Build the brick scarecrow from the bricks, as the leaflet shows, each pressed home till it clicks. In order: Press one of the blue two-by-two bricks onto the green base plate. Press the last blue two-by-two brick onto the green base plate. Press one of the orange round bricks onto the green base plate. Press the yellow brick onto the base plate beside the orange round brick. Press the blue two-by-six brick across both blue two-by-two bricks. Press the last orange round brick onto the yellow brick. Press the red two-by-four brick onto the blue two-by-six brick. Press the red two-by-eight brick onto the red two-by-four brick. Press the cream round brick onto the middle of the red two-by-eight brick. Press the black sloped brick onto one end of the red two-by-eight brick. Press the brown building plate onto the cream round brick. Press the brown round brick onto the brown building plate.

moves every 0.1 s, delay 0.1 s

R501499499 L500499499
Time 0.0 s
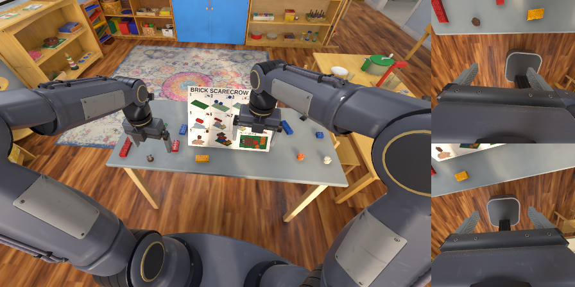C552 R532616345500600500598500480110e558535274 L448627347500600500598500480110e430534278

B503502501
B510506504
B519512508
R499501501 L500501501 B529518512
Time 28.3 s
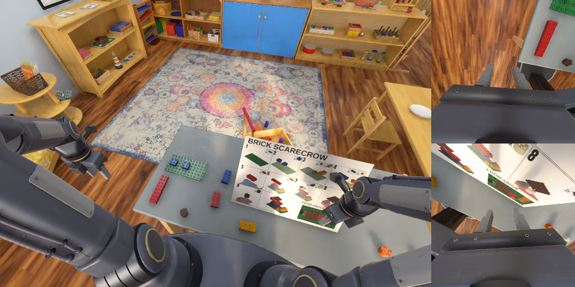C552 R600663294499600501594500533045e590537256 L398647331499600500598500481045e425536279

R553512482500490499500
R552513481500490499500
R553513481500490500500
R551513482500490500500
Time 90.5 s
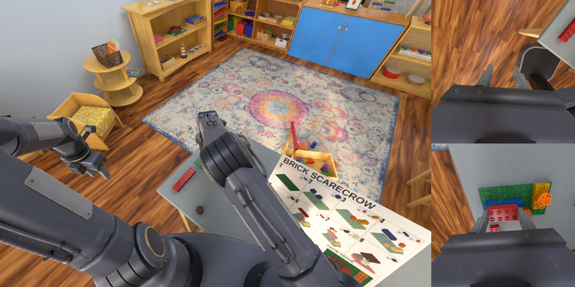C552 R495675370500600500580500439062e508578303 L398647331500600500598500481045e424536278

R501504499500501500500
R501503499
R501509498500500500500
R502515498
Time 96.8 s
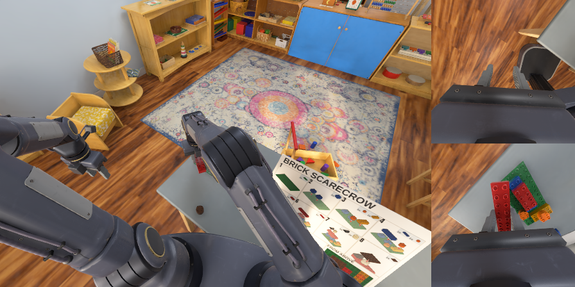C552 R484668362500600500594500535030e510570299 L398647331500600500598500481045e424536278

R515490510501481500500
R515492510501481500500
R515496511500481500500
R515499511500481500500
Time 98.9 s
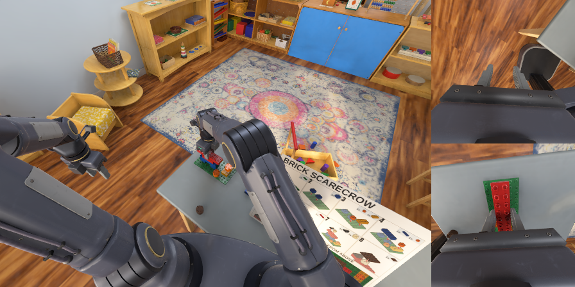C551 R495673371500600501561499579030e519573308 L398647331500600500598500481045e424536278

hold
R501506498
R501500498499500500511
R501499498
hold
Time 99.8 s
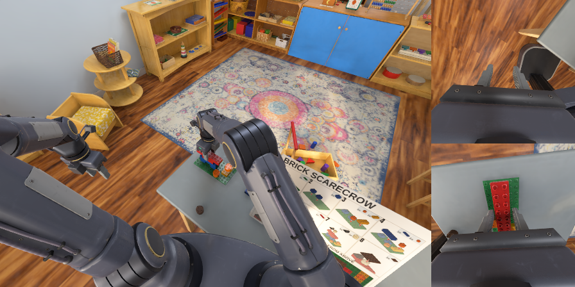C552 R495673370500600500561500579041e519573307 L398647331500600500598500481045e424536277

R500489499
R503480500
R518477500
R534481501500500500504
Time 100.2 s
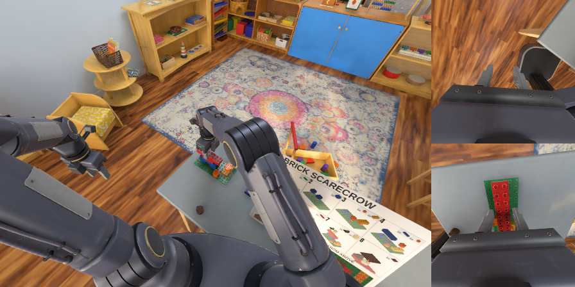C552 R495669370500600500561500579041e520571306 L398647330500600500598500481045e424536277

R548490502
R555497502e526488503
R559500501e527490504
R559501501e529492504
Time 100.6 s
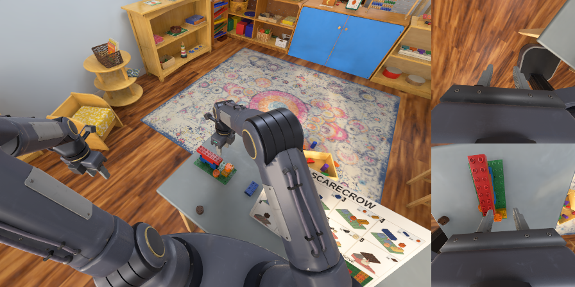C552 R513664371500600500561500579046e530564306 L398647331500600500598500481045e424536277

R558501500e530494504
R557501498
R558501494
R558502490
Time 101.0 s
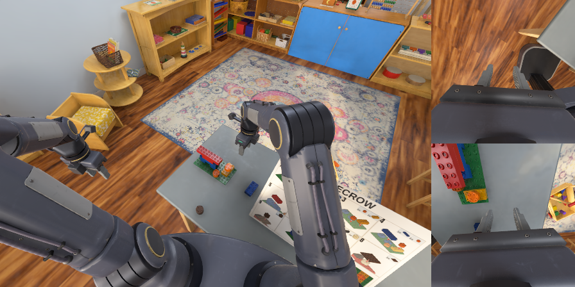C552 R537665371500600500561500579045e542561307 L398647330500600500598500481045e424536277

R557502486500502500500
R556502484500505500500
R554502482500507499500
R555502479500509499500e524494494
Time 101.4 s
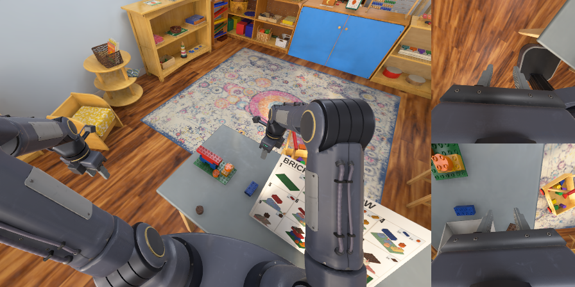C552 R561666366499600500563500578045e556557306 L398646330500600500598500481045e424536277

R554502477500509500500e524494493
R554502475500510500500e526495492
R552503474500510500500e526497491
R551503473500510500500e526498491
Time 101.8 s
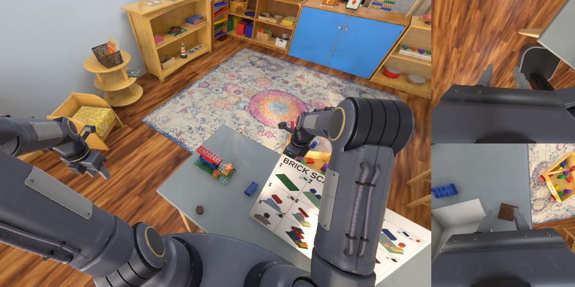C552 R586667356500600500574500567045e569554301 L398647331500600500598500481045e424536278

R552502472500510500500e526498491
R550502472500509500500
R549503471500509500500
R550503469500509500500
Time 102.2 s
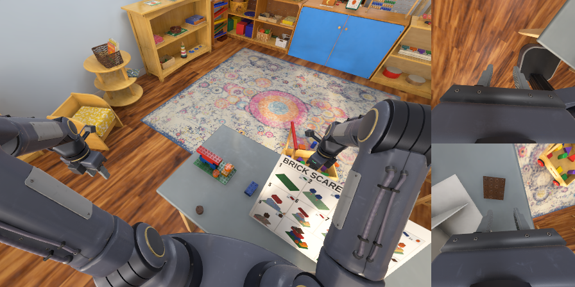C552 R607669345500600500583500556045e581554297 L398647331500600500598500481045e424536278

R548502468500509500500
R547503467500510499500
R546503466500510499500
R544503464500509500500
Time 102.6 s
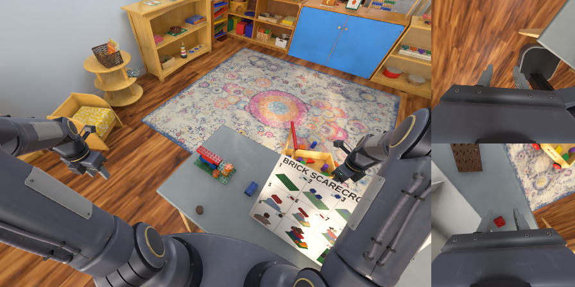C552 R625670333500600500589500545045e589554293 L398647331500600500598500481045e424536278

R543502462500509500500e521504488
R542502459500510500500e520505488
R539503458500510500500
R537503455500510500500
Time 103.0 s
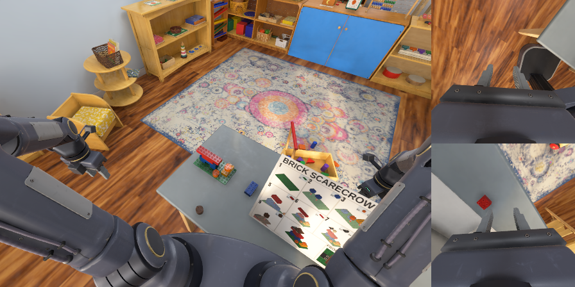C552 R643671317500600500594500533045e598556287 L398647331500600500598500481045e424536278

R535502453500509500500
R532502452500509499500
R528503450500510499500
R525503447500510500500
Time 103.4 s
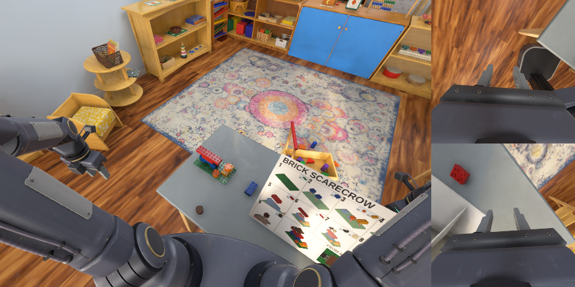C552 R658673298500600500598500520045e607558280 L398647331500600500598500481045e424536278

R521502447500509500500
R518502444500509500500
R513502445500509500500e511502482
R510502444500510500500
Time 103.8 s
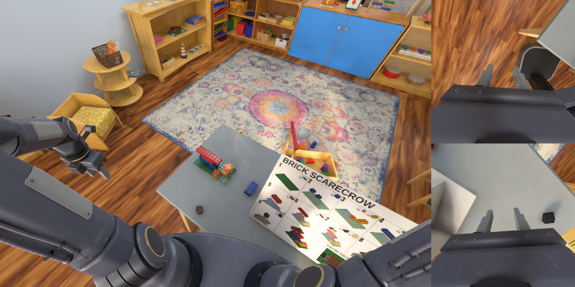C552 R667674275500600501600500506045e614559270 L398647331500600500598500481045e424536278

R506502444499510500500
R503502442499509500500
R501501442500509500500
R500501441500510499500
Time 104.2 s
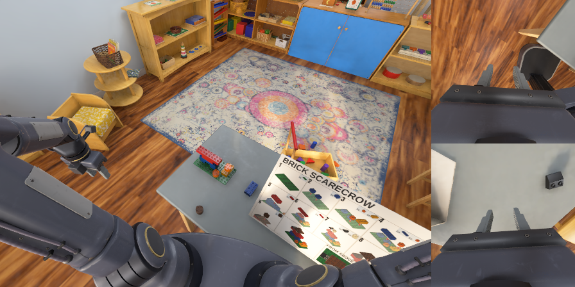C552 R671675249499600500600500490045e619560259 L398647331500600500598500481045e423536278

R500501441500510499500
R499502443500509500500
R499502442500509500500
R499502443500509500500e510511478
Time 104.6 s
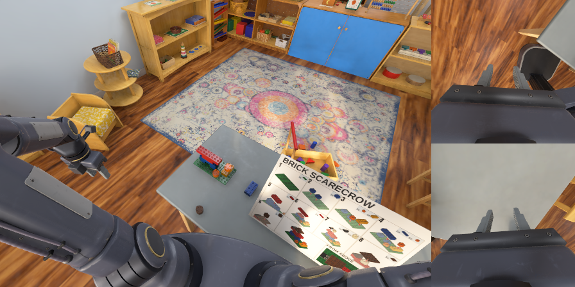C552 R671676227500600500597500478045e621561251 L398647331500600500598500481045e424536278

R500502444500509500500e510514479
R500504446500509500500
R499508460
R499512473500502500500
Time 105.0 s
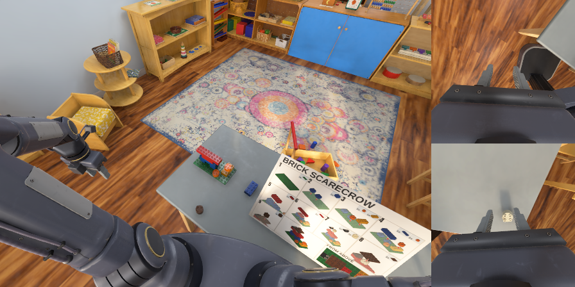C551 R670677204500600501594500465045e625566241 L398646331500600500598500481045e424536278

R500514488
R500512496
R499507500
R499502500
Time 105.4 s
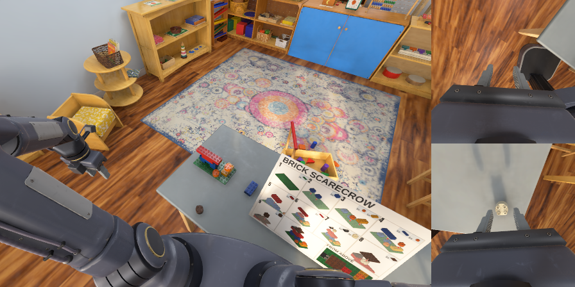C551 R670682197500600501593500463045e628571236 L398646331500600500598500481045e424536278

hold
hold
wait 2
R499499501
hold
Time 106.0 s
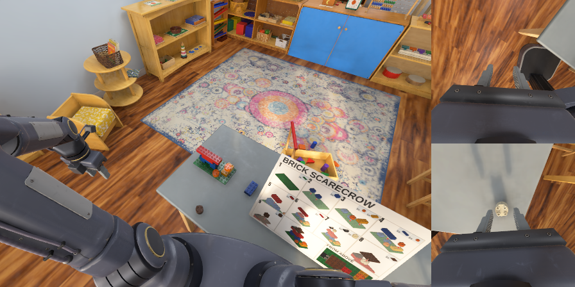C551 R670683197500600501593500463045e628572236 L398646331500600500598500481045e424536278

hold
R499500500
hold
R499501500
R499506501
R498512501
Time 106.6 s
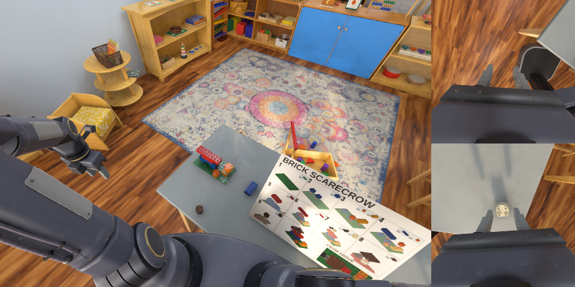C551 R670684198500600501593500463045e628571236 L398646331500600500598500481045e424536278

R499513501
R499510500
R499506500
hold
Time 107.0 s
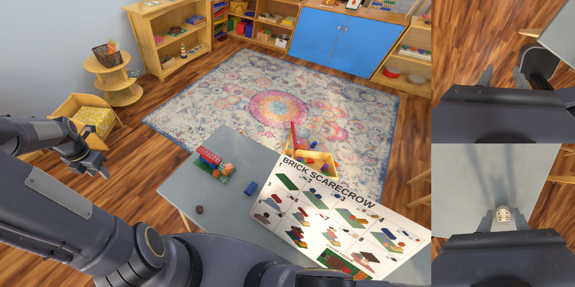C551 R670689198500600501593500463045e630574236 L398646331500600500598500481045e424536278

hold
R500499500499500500471
hold
R500499500500500500500
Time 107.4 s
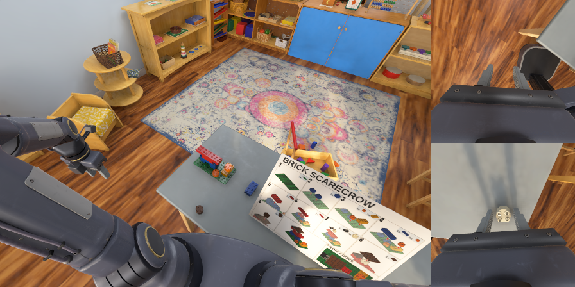C551 R670689198500600500593500463045e630575236 L398646331500600500598500481045e424536278

hold
hold
hold
R499498500
R499491500
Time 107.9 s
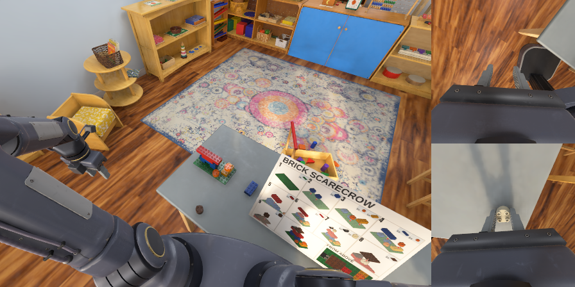C551 R670689198500600500593500463030e630575236 L398646331500600500598500481045e424536278

R499482501
R497470508
R494462518
R491457529
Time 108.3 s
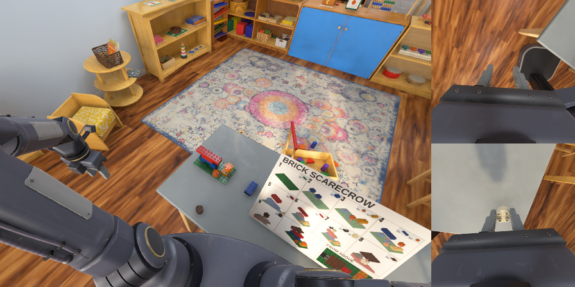C551 R669680200500600500593500463030e627570238 L398646331500600500598500481045e423536278

R489459535
R488459538
R488458539
R488459538e466470512
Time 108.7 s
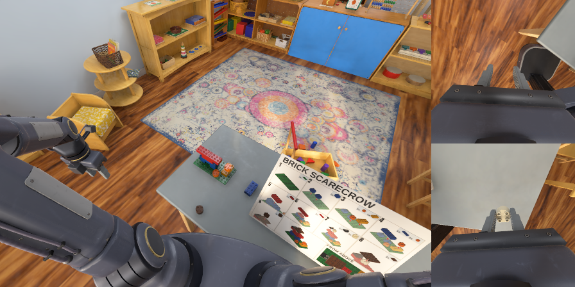C551 R665662215500600500593500463030e616554245 L398646331500600500598500481045e424536278

R488459539e465472507
R488459540
R488460538500502500500
R487460539
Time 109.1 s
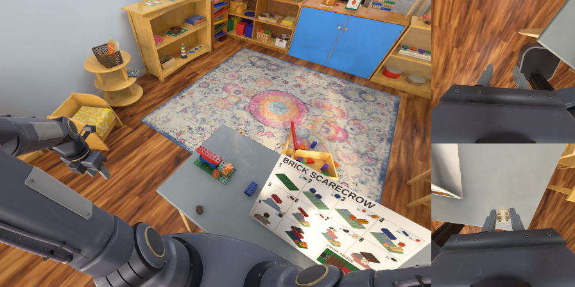C552 R660645232500600500593500463030e600542248 L398646331500600500598500481045e424536278

R487460539501502501500
R485462540501502501500
R483464540500502500500
R479467541500502500500
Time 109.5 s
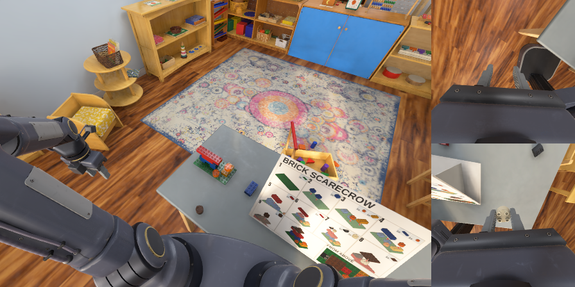C552 R654629249500600500592500460030e587534240 L398646331500600500598500481045e424536278

R476468542500502501500
R473472543500502501500
R471475543501502501500
R469478543501502500500
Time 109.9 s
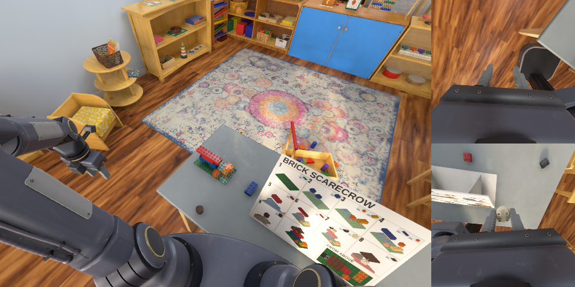C552 R644616267500600500591500458030e580533231 L398646331500600500598500481045e424536278

R466480543500502500500
R463484543500502500500
R462488541501503501500
R461491540
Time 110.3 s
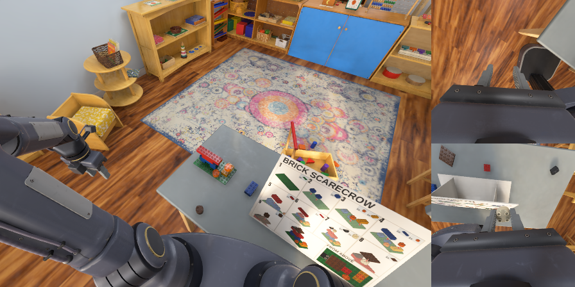C552 R630608285501600500589499455030e579533227 L398647331500600500598500481045e424536278

R459493541500502501500
R458496539500502500500
R457498538500502500500
R457500536501502501500
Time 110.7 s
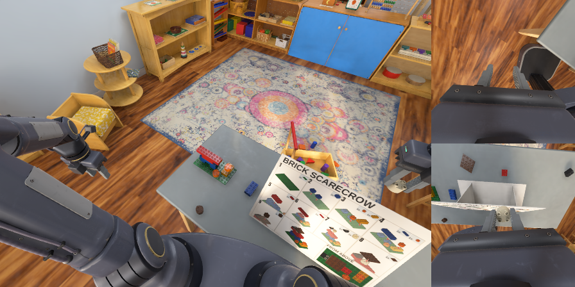C552 R612606302501600500588499452030e581533231 L398647331500600500598500481045e424536278

R456502536501502501500
R455504536501502500500
R455506535500502500500
R454507534500502501500
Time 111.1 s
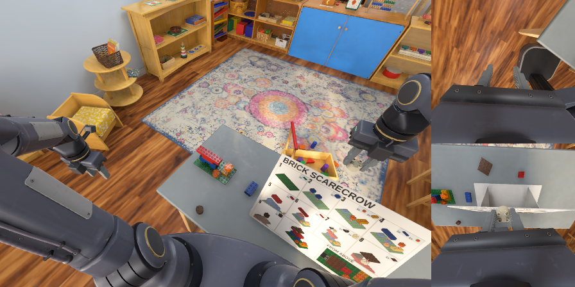C552 R594607318501600500586499450030e584533240 L398647331500600500598500481045e424536278

R454508532501502501500
R455509531501502500500
R455509532501502500500
R453511532500502500500
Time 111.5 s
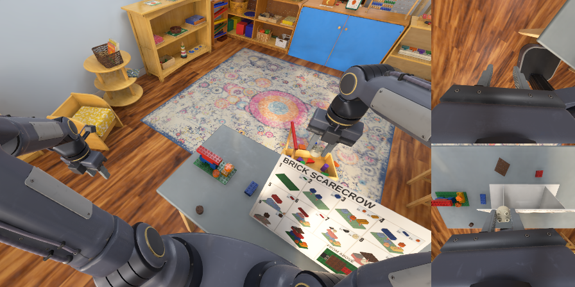C552 R574611332500600500585500447030e584534254 L398647331500600500598500481045e424536278

R453512531500502501500
R454512530501502501500
R455513529501502500500
R455515528501502500500
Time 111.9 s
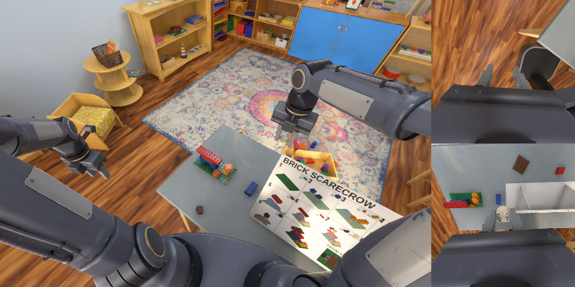C552 R554616346500600500583500444030e579537272 L398647331500600500598500481045e424536278

R455517528
R455519526500502500500
R454522525500502500500
R454525523501502501500
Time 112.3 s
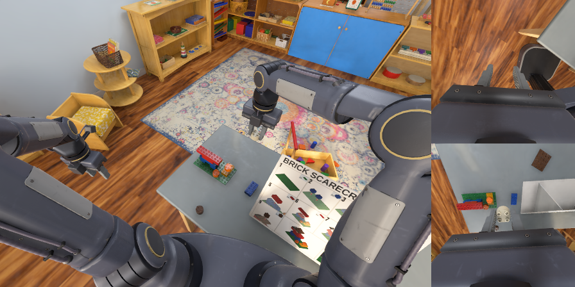C552 R535624358501600499581499442030e569543288 L398647331500600500598500481045e424536278

R456528520501502501500
R458531515
R458536512501501500500
R460539510501501500500
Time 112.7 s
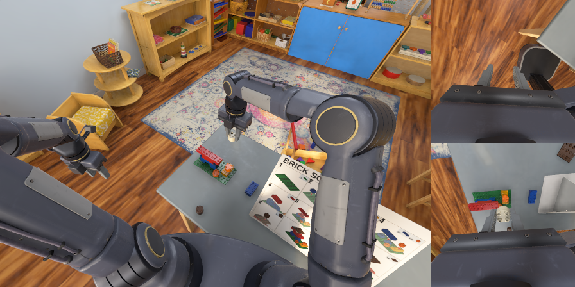C552 R516637366500600499580500440030e556552301 L398647331500600500598500481045e424536277

R462540508
R463541507
R468538506
R477531503
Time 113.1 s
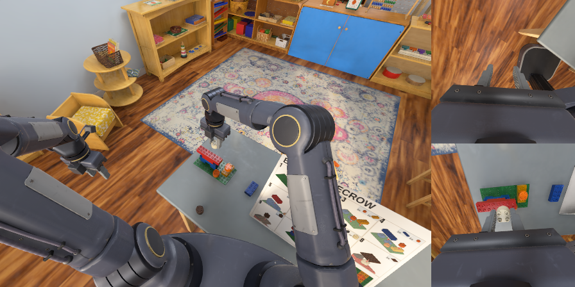C552 R500654370500600500580499439030e543564310 L398647330500600500598500481045e424536277

R488524501
R495517500
R499512500
R501507499
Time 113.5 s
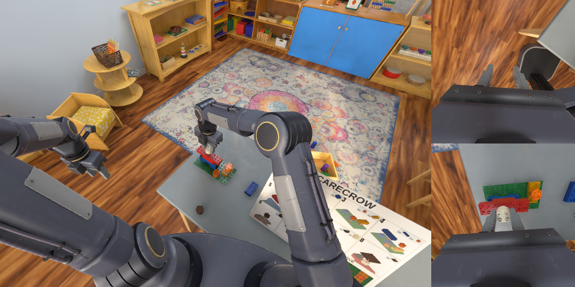C552 R495664371500600500580500439030e537571313 L398647330500600500598500481045e424536277

R501505499
hold
hold
hold
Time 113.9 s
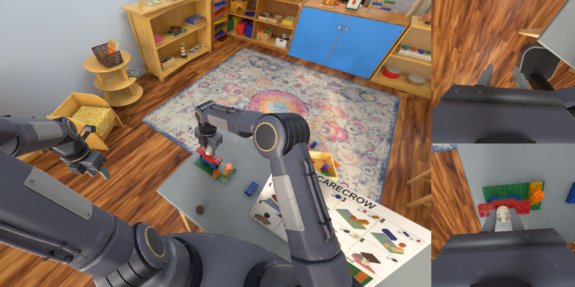C552 R495666371500600500580500439030e537573314 L398647330500600500598500481045e424536277

hold
R501499498
R501499497
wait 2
R501499499
